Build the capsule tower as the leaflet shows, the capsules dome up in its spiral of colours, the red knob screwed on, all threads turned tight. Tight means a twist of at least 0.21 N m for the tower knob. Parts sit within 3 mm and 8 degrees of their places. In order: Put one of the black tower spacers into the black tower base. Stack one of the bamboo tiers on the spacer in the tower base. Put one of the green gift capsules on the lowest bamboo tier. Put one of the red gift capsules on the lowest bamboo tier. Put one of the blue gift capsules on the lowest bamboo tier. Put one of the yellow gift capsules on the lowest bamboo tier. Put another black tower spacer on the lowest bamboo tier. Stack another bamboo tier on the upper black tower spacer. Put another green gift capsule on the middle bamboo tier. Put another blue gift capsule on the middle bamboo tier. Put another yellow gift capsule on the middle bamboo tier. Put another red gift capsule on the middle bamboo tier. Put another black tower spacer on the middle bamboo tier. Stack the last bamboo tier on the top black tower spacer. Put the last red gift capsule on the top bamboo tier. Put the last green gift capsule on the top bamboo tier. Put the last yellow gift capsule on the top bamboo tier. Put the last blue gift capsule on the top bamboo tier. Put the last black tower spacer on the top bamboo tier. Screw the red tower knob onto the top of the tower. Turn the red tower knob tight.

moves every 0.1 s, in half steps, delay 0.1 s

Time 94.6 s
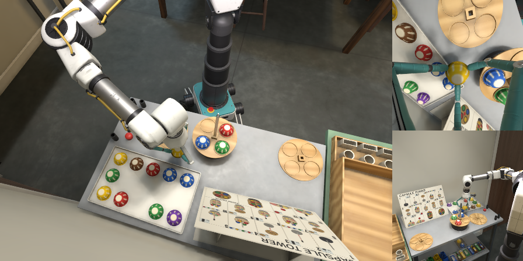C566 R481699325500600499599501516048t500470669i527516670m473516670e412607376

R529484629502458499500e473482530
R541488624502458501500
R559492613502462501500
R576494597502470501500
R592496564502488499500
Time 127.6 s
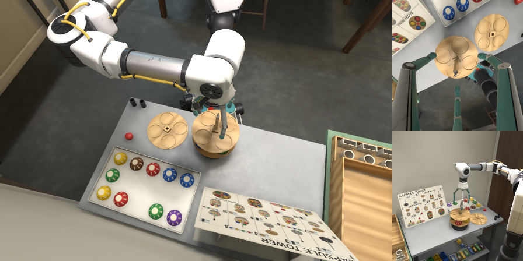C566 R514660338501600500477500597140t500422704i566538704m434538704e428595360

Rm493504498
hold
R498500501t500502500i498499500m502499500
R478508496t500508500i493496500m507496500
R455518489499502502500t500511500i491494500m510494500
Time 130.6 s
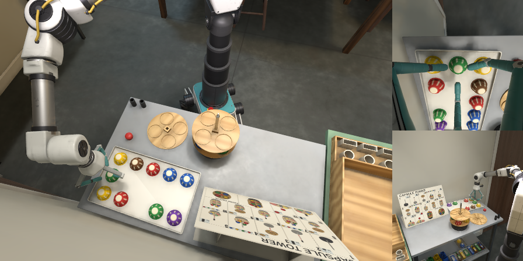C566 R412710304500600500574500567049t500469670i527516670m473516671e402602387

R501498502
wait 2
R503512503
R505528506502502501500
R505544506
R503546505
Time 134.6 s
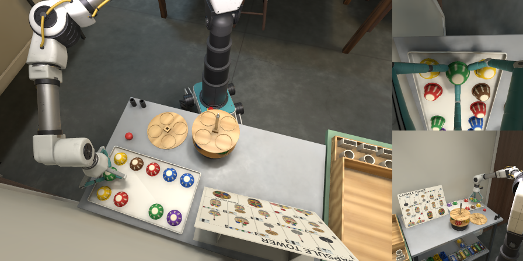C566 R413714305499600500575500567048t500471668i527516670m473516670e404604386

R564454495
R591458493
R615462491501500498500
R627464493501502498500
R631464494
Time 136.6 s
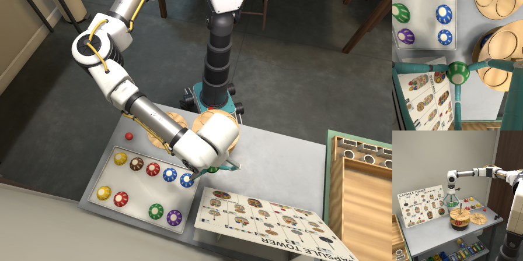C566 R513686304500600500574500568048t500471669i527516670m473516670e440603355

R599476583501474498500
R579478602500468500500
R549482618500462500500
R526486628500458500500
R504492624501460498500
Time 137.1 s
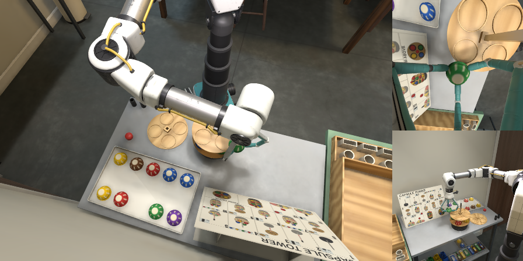C566 R533681322500600499559500581048t500471669i527516670m473516670e449603351

R493496610502462499500
R488500584502470501500
R485504558502478501500
R486508533
R485512515500494500500
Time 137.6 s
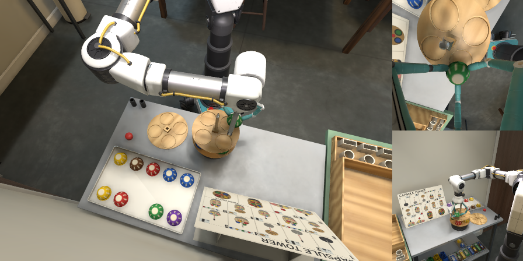C566 R532681344501600499536500593048t500471669i527516670m473516670e444603353

R489510503
R494506500502498501500
hold
hold
hold
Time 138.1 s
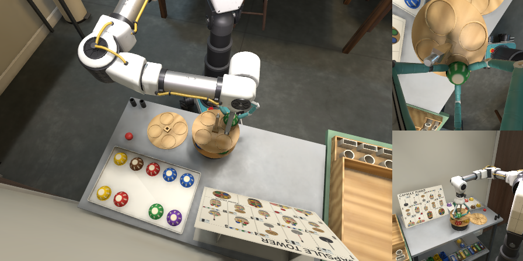C566 R530683345501600500533499594048t500471669i527516670m473516670e442604354

hold
hold
R501500502
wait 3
R494510498498500501500
R489522495
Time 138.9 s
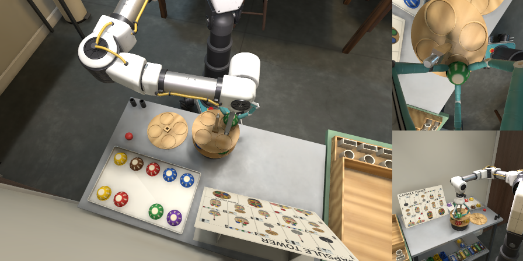C566 R530683345501600500533499594048t500471669i527516670m473516670e442604354

R489528495e490504505
R494522498
R500512500
hold
hold
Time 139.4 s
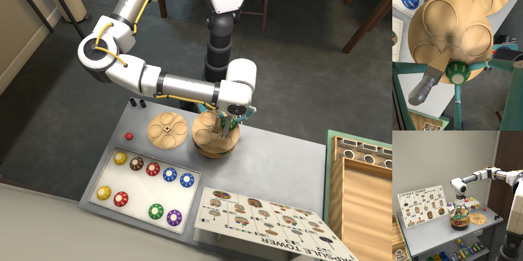C566 R528688344500600500533500594048t500471669i527516670m473516670e441605355

hold
Rt500503499i491497497m509497497
Rt500501500i497499499m503499499
R501494502t500500502i500500502m500500502
R501478502t500499503i501500503m499500503
R503458503m499500503
R506450502
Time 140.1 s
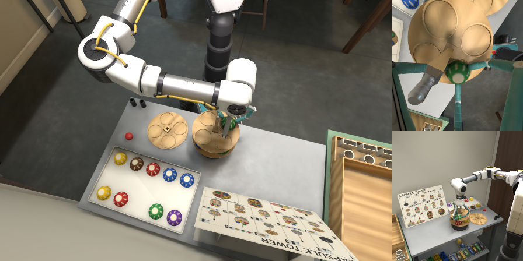C566 R528688344500600500533500594050t500470671i527517672m473516672e441605355

R507454498499502502500t500499500
R512462487499506502500t500499500
R518470472500508500500i499499500
R527474443500514500500t500500498i499499497m501499497
R533478416500518500500
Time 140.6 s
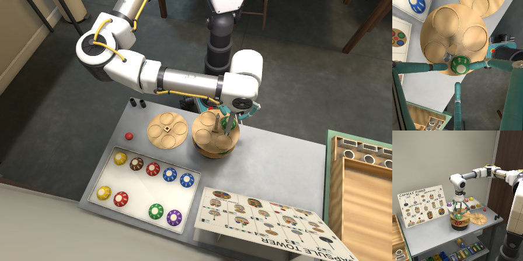C566 R530678341500600499536501593051t500468672i528516673m472516673e444601353

R532484390500522500500
R518494380500522500500
R486508382498518499500
R454522393498512499500
R420534417498504499500
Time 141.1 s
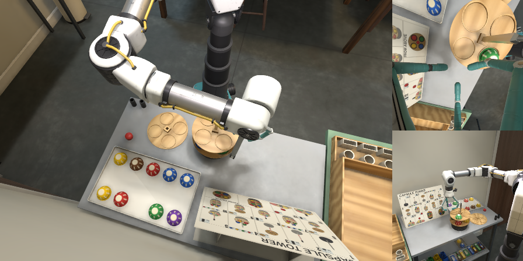C566 R534677319500600501549500587049t500469670i527516670m473516670e451601350

R398542442498496499500
R384548462498490499500e426506533
R380550476498488499500
R379552486498488501500
R379552494498486501500
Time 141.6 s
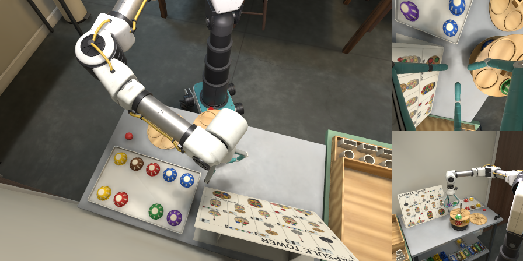C566 R513686305500600500547500588049t500469670i527516670m473516670e439602355

R378552496498486501500
R379554501500486500500
R381554501500486500500
R389554503500486500500
R407548504500488500500
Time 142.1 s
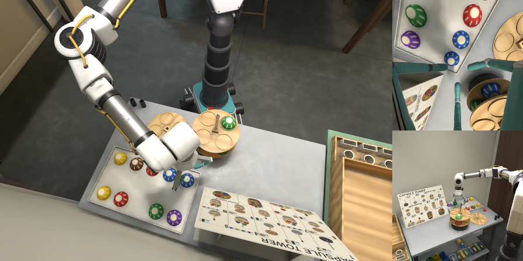C566 R486699304500600500537500593049t500469670i527516670m473516670e424605365

R428540504498490501500
R455534504
R477528502
R491520502500500500500
hold
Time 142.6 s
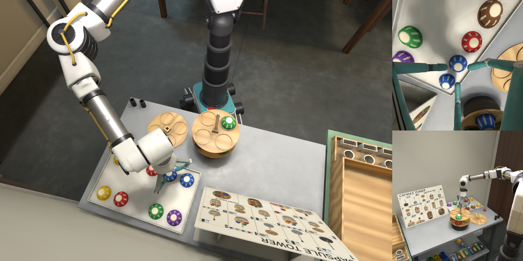C566 R471708304500600499531501595049t500469670i527516670m473516670e418607371

hold
hold
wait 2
R503514505
R505530506502498501500
R505546506
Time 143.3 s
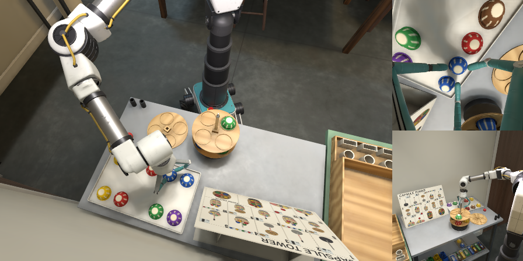C566 R470711304500600499531501595049t500469670i527516670m473516670e419608370

R503548503
R501542502
R499532504
R501522502
R501514502
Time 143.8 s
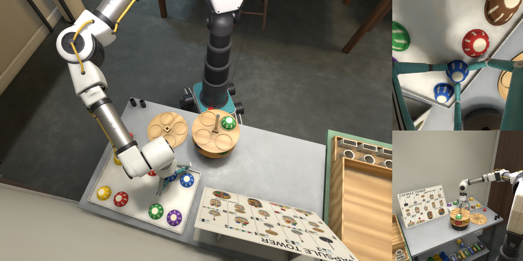C566 R471720304500600501530500595049t500469670i527516670m473516670e421612370

R501508502
hold
Rt500501500i498498500m502499500
Rt500504498i494496498m505497498
Rt500507497i490494497m509495497
Rt500508497i489494496m510494496
R501504504
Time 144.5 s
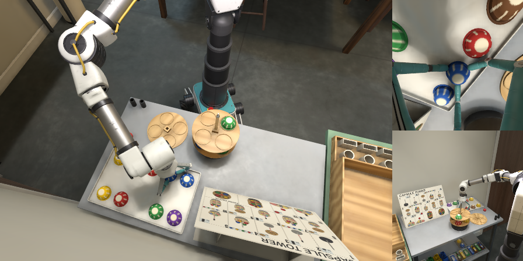C566 R471721304500600500530500595049t500470668i528516669m473515669e422612370

R501498504
R501490504
R501480504
R501470502
R501472502
hold
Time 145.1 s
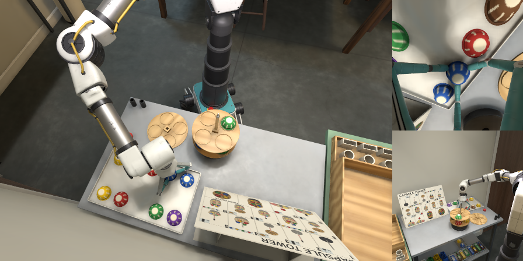C566 R470719304500600500530500595048t500471668i527516670m473515669e421611370

hold
hold
R501474502
R504450501e489476503
R516428501500498500500e492468498
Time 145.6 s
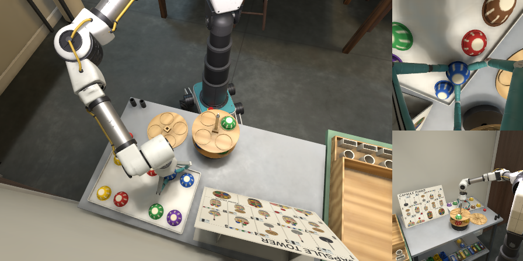C566 R471716304500600500530500595048t500471668i527516670m473515669e420610370

R534422504500494500500
R561416505500488500500
R581412507500484500500t500506498m511495496
R595412511500480500500
R601418517502478501500
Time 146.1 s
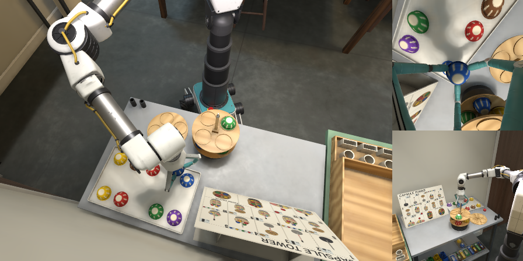C566 R481698305500600500523500597048t500471668i527516670m473515669e420604368

R607428525502474501500
R611438532500472500500
R613450543500470500500i488495495m511496496
R613458549500468500500
R609468554500468500500e553496467
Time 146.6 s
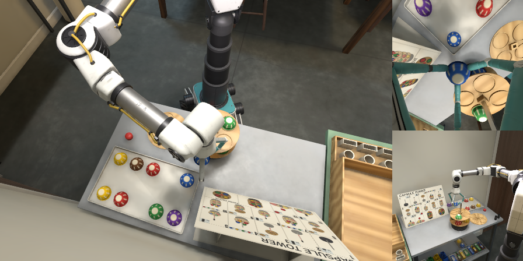C566 R505684311500600500503500600048t500471668i527516670m473515669e430601360

R601476554500470500500e553494469
R581488550500476500500
R560496544502482499500
R531506536502488499500
R513512529
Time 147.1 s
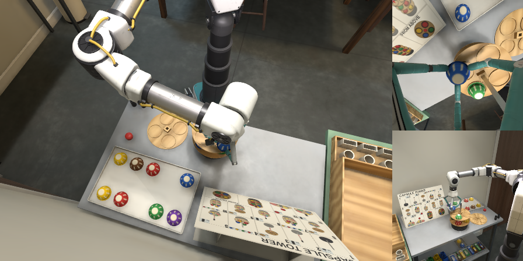C566 R524681322500600500483500599048t500471668i527516670m473516669e441601354

R501512519
hold
hold
hold
hold
R497512510498500501500
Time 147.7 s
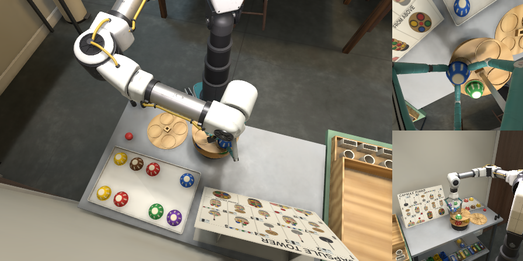C566 R524683324500600501482500598048t500471668i527516670m473516669e441602354

R493524517
R493530517
R497522510
R501512504
hold
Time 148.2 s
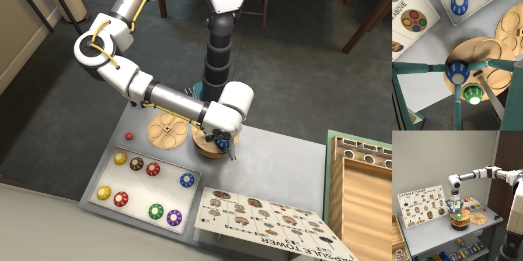C566 R523688326500600500482500598048t500471668i527516670m473516669e440603355

Rt500505499m512496496
hold
hold
Rt500503499i494498498m506498498
Rt500500499i499500500m500499500
R502486501t500499503i501500503m499500503
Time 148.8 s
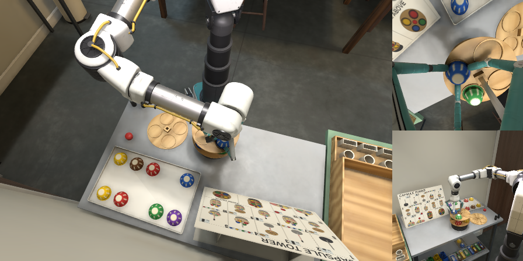C566 R523689326500600500482500598049t500471669i527516670m473516670e440604355

R502468501i501500504m499500504
R502454499t500499504i501500503m500501503
R500452500
R492460498500504500500t500499501
R481468494500508500500t500499500
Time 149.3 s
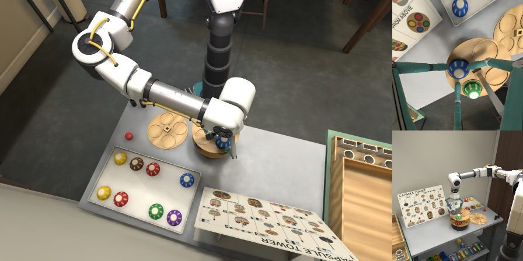C566 R523682325500600499482501598051t500469673i529517673m472516673e439601355

R458476488500516500500t500501499i497498499m502498499
R433482481500526500500t500504498i494496498m505496498
R408492473500536500500t500501499i498499499m501499499
R389502468500544500500t500499498i501501498m498501498
R379512465500546500500
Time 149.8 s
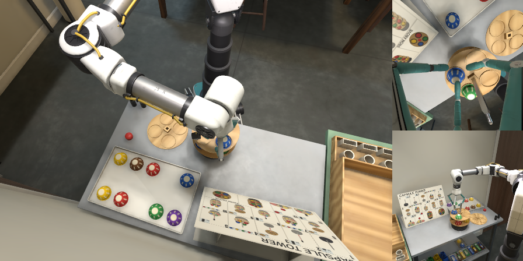C566 R512678322500600499496501600044t500471671i524514672m476514672e431599359

R376518462500548500500e431490551
R376522462499548502500
R376524460499548502500
R376528462499548502500
R376530462498548499500
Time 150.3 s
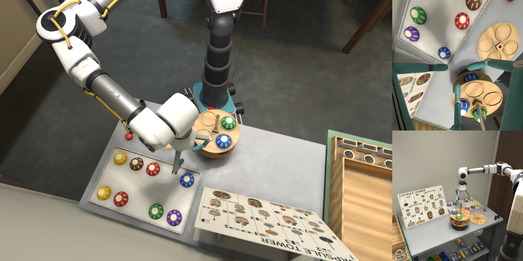C566 R485682313500600500532500595049t500469670i527516670m473516670e417597370

R376530462498548499500
R376532462498546499500
R376532462499546502500
R376534462499548502500
R376534462499548502500
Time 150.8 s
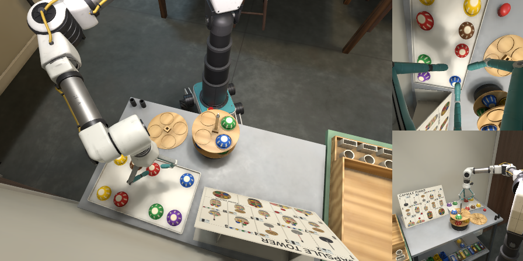C566 R457690304500600500563500578049t500469670i527516670m473516670e409598378

R376534462498548501500
R376536462498548501500
R378536463498548499500
R379538463498546499500
R383538464498544501500
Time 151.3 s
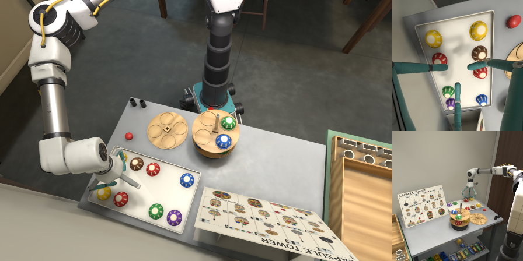C566 R429698295500600500587500549049t500469670i527516670m473516670e408601379

R397536468498540501500
R419532477499532502500
R446526485499522502500
R471524494
R488520499
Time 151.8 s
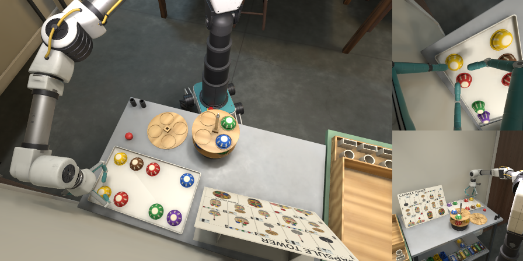C566 R408707288501600500597499523049t500469670i527516670m473516670e414607374

R497512503498502501500
hold
R503498503
hold
hold
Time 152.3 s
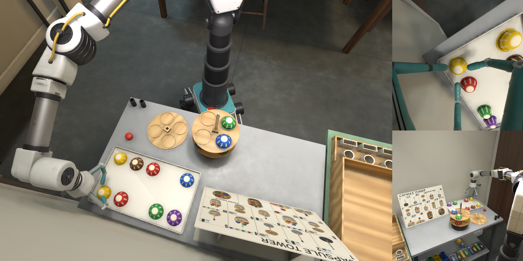C566 R406710287500600499598500521049t500469670i527516670m473516670e416608373

hold
hold
hold
R503494505
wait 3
R505512504
R505530504502500501500
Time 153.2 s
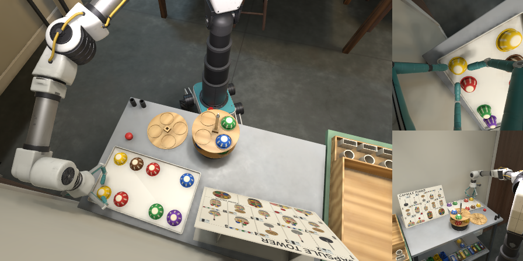C566 R406710287500600499598500521049t500469670i527516670m473516670e416608374

R505542504
R505542504
R503530505
R503520505
R505510504
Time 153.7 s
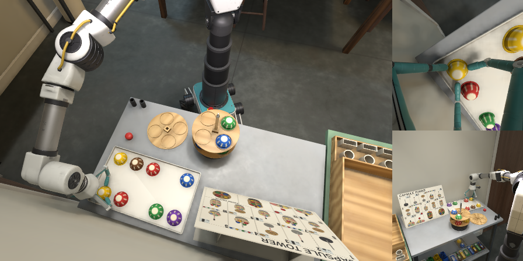C566 R407718288500600501598500521049t500469670i527516670m473516670e420613371

R512504501
R514502502
R512504503
R507508504
R505508504
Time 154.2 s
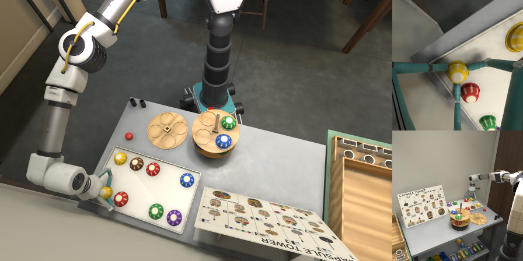C566 R408720287500600500598500521050t500469670i527516670m473516670e421614370

hold
Rt500500501
Rm501500500
Rt500501500i498499500m502499500
Rt500505498i495497498m506497498
Rt500508496i491494496m509495496
R503502505t500507497
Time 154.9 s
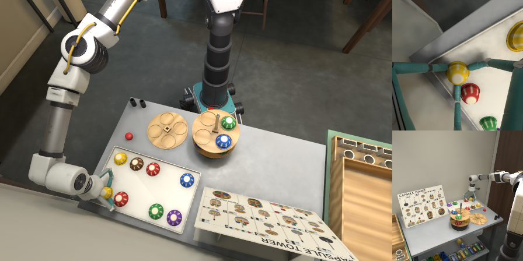C566 R409721287500600500598500521049t500470669i527516670m473516669e422615370

Rt500507498i490494497m509494497
R503496505t500507498m510494497
R503488505
R503476505
R501468504
R501470504
hold
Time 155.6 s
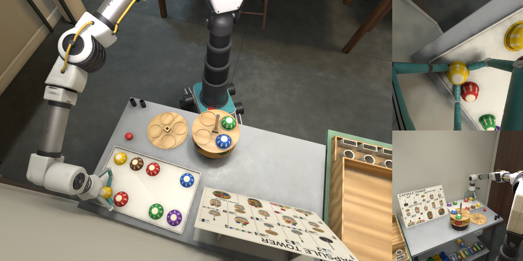C566 R409719287500600500598500521048t500470669i527516670m473515670e420613371

hold
hold
R503474505i489494495m510495495
R505454506
R512444510
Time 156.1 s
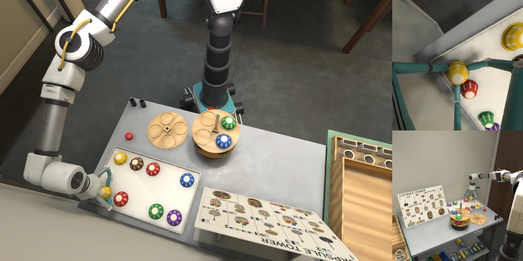C566 R409717287500600500598500521048t500470669i527516670m473515670e419612371

R527446516e476468512
R552452528
R579454537500498500500
R603456548
R613456555
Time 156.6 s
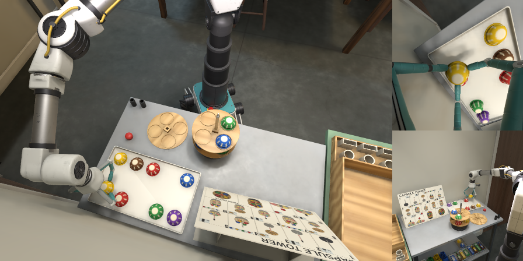C566 R418705292499600500598501521048t500470669i527516670m473515670e410603378

R619458557
R621458558
R621460558
R621460558
R621460558502498499500
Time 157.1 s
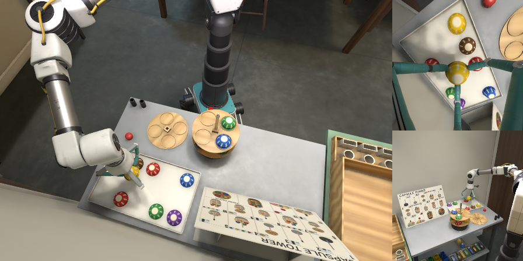C566 R441697302499600499598501522048t500470669i527516670m473515670e406599381

R621460558
R621460558
R621462558e519496476
R621462558e522496473
R621464558500498500500e531496465
